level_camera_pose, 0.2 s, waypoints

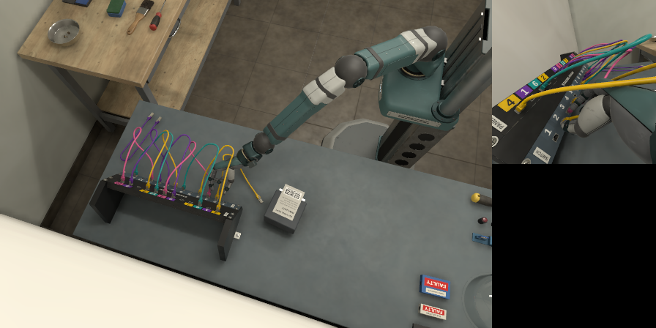R -159 1161 376, -28 57 -77, -94 -1 33, 15, tips 15 27 124, 15 69 125, 6 44 77. Base. Camera 2090, -5 93 38, 100 5 0
R460790344472557423406499533015t500500500i500500500m500500500 B500500500

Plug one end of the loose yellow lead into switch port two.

R462784345472557423406498533015i500501500m500500499
